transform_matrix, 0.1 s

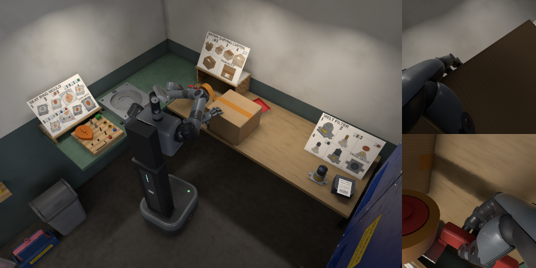R 612 55 164, 88 -48 1, -10 -21 -97, 16, tips 16 30 123, 25 63 125, 6 61 124, -14 43 56. L 405 -238 146, 62 -42 -66, -55 37 -75, 96, tips 16 37 106, 32 -130 106, 6 -131 107, -20 -130 103. Base. Camera -922 -904 1694, 56 34 -75, 50 -87 -2
right matrix: -0.469 -0.102 0.877 0.612 -0.852 -0.208 -0.480 0.055 0.232 -0.973 0.010 0.164; gripper: 0.016; thumb: 0.016 0.030 0.123; index: 0.025 0.063 0.125; middle: 0.006 0.061 0.124; ring: -0.014 0.043 0.056
left matrix: -0.560 -0.547 0.622 0.405 -0.828 0.367 -0.424 -0.238 0.004 -0.752 -0.659 0.146; gripper: 0.096; thumb: 0.016 0.037 0.106; index: 0.032 -0.130 0.106; middle: 0.006 -0.131 0.107; ring: -0.020 -0.130 0.103
base: 0.000 0.000 0.000

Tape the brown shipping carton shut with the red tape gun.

right matrix: -0.469 -0.104 0.877 0.612 -0.850 -0.218 -0.480 0.054 0.241 -0.970 0.014 0.165; gripper: 0.000; thumb: 0.014 0.057 0.112; index: 0.024 0.043 0.118; middle: 0.006 0.050 0.119
left matrix: -0.560 -0.556 0.614 0.405 -0.829 0.375 -0.416 -0.238 0.001 -0.742 -0.671 0.141; index: 0.031 -0.124 0.111; middle: 0.006 -0.125 0.111; ring: -0.021 -0.130 0.104
